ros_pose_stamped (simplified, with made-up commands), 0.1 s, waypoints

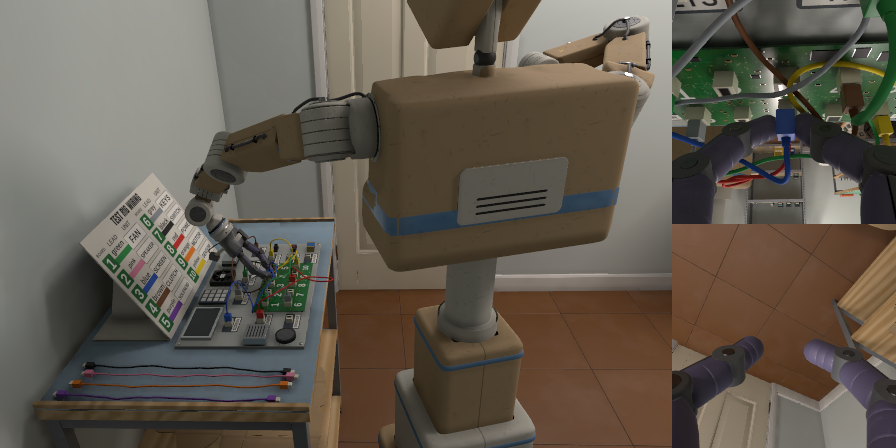R 322 -254 231, 17 4 -98, -26 97 0, 26, tips 0 -21 146, 0 21 147. L 340 405 61, -17 -63 -76, 97 -25 -1, 6, tips 0 13 146, 0 -10 146. Base. Camera -842 430 772, 88 -16 -45, -20 -98 -5
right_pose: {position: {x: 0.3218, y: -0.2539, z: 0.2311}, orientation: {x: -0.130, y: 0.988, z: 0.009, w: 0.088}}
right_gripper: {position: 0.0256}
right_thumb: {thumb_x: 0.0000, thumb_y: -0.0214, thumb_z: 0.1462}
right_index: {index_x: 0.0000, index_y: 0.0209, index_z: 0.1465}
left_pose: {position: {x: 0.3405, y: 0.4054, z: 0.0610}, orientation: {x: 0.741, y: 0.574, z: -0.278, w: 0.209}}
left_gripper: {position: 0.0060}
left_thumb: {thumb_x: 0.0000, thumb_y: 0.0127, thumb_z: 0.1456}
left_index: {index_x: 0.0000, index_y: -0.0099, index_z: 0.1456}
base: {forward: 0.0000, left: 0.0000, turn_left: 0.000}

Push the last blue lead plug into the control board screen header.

right_pose: {position: {x: 0.3215, y: -0.2533, z: 0.2315}, orientation: {x: -0.130, y: 0.987, z: 0.013, w: 0.091}}
right_gripper: {position: 0.0267}
right_thumb: {thumb_x: 0.0000, thumb_y: -0.0220, thumb_z: 0.1462}
right_index: {index_x: 0.0000, index_y: 0.0218, index_z: 0.1466}
left_pose: {position: {x: 0.3405, y: 0.4054, z: 0.0510}, orientation: {x: 0.740, y: 0.573, z: -0.282, w: 0.211}}
left_gripper: {position: 0.0000}
left_thumb: {thumb_x: 0.0000, thumb_y: -0.0019, thumb_z: 0.1392}
left_index: {index_x: 0.0000, index_y: 0.0103, index_z: 0.1354}
base: {forward: 0.0002, left: -0.0003, turn_left: 0.000}
